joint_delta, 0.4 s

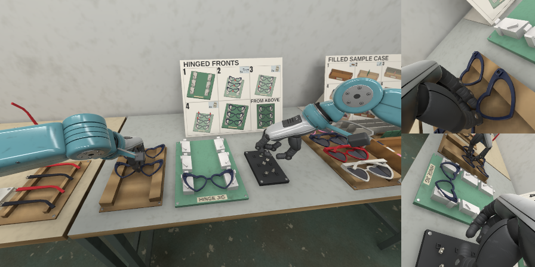R joints 117 76 -93 114 110 -61 -26, 494 -280 75, 0 0 -100, 49 87 0, 4, tips 18 33 106, 18 61 108, 6 44 75. L joints 111 36 -96 110 57 -70 70, 588 104 25, 0 0 -100, -98 19 0, 8, tips 15 -36 125, 21 -59 126, 4 -59 126. Torso joints 148. Base. Camera 228 -18 393, 79 -16 -60, -20 -98 0

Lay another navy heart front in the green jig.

R499500499499500501498501t500500500i500500500m500500500 L536432514470539465520492t501489496i500508497m500505498 B500500500
